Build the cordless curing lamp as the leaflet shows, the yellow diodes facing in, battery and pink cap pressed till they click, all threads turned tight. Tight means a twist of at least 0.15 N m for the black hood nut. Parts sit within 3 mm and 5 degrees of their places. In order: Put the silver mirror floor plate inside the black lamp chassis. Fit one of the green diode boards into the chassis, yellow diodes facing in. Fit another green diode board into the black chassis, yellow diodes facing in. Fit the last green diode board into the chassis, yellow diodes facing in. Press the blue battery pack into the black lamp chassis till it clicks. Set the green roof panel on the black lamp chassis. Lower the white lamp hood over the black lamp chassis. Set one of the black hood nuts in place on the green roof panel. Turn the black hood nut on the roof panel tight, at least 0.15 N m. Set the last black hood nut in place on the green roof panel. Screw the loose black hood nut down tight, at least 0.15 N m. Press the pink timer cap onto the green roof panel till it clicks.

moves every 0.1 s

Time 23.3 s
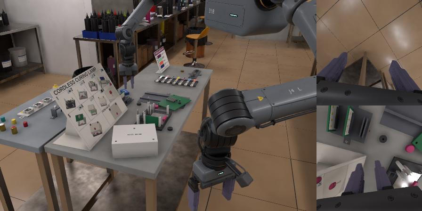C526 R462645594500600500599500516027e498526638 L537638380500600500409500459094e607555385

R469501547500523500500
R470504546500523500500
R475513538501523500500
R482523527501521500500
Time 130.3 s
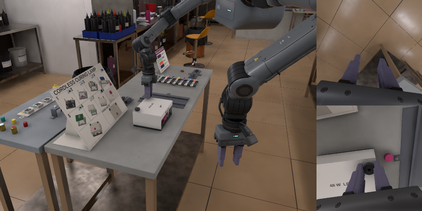C526 R490653583500600500539500592024e517559646 L558638421500600500401500488040e607515400

R500501500500559500500
R500501500500559500500
R500501500500559500500e502502500
R500501500500559500500
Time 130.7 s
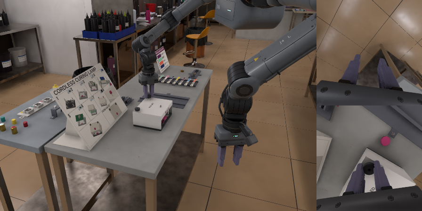C526 R490654583500600500596500528024e520562646 L558638421500600500401500488040e607515400

R500501500500558500500e500499501
R500501500500558500500
R500500500500559500500e499498501
R500500500500559500500
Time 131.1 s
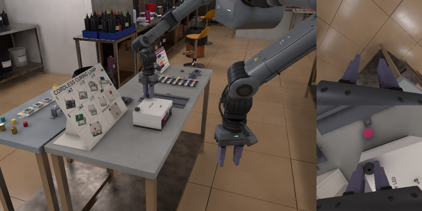C526 R490654583500600500582500443024e520562646 L558638421500600500401500488040e607515400

R500500500500558500500e500500501
R500500500500559500500e500500501
R500500500500559500500
R500500500500555500511
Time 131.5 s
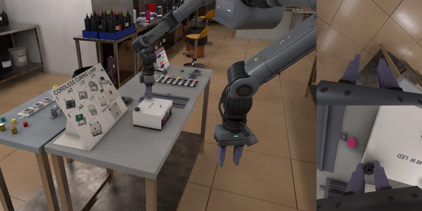C526 R490654583500600500507500400023e521564646 L558638421500600500401500488040e607515400

R500500500500539500500
R500500500500522500500
R500500500500509500500
hold
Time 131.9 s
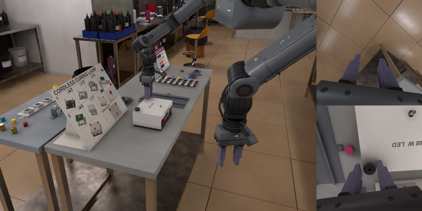C526 R490654583500600500477500403034e523566645 L558638421500600500401500488040e607515400

R500500500500500500500
hold
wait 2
R500500500500477500500
R500500500500453500500e492490501
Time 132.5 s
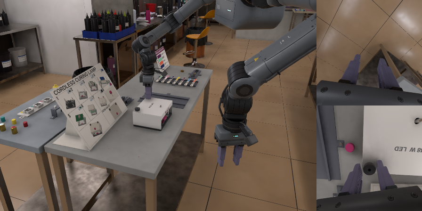C526 R490654583500600500501500400034e523565646 L559638421500600500401500488040e607515400

R500500500500445500500
R499500500500445500500
R500500500500445500500
R500500500500445500500
